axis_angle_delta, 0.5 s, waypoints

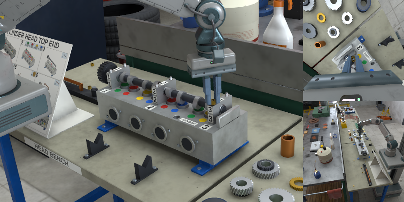R 378 -561 187, 0 0 -100, -83 56 0, 12. Base. Camera -469 -1262 712, 61 67 -43, 71 -70 -9

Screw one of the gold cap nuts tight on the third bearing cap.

position: 0.1 0.1 0.0; rotation: 0.00 0.00 -1.00 64.9; gripper: 0.8
base: 0.0 0.0 0.0
